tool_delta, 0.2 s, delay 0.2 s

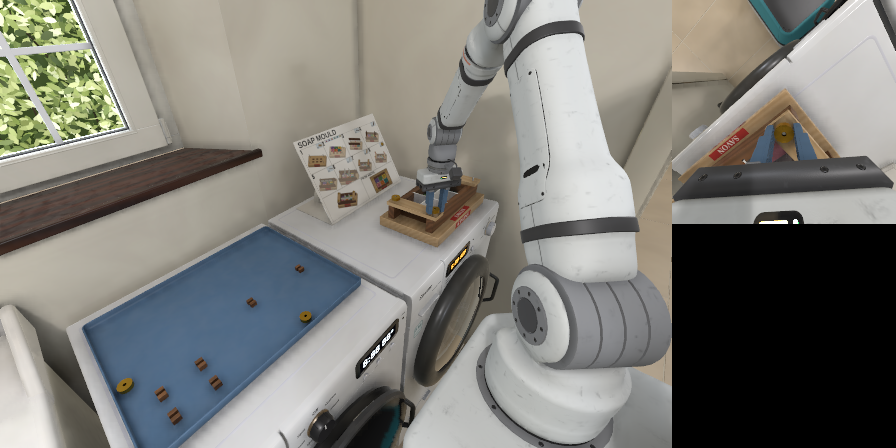R 256 465 769, 0 100 -1, -98 0 -22, 26. Base. Camera 1424, -4 54 84, 100 7 0

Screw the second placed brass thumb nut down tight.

R499500499500500499515 B500500500
